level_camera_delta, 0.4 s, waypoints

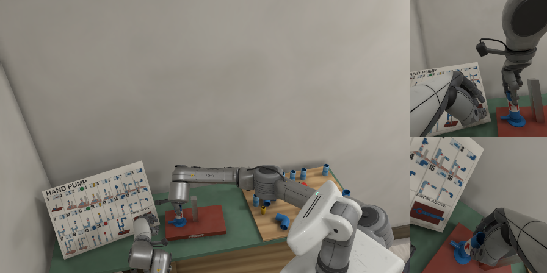R -183 1191 1126, -1 100 2, -10 -2 99, 24, tips 15 30 134, 26 70 135, 7 71 135, -11 46 60. L -268 1161 1020, 24 72 65, 45 51 -74, 12, tips 16 -37 134, 26 -64 135, 6 -65 135, -11 -44 71. Base. Camera 1300, -3 58 81, 100 6 0

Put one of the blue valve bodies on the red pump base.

R500502499500500500502t500499500i500501500m500501500r500499501 L500500500500500500501t500500500i500500500m500500500r500500499 B500500500
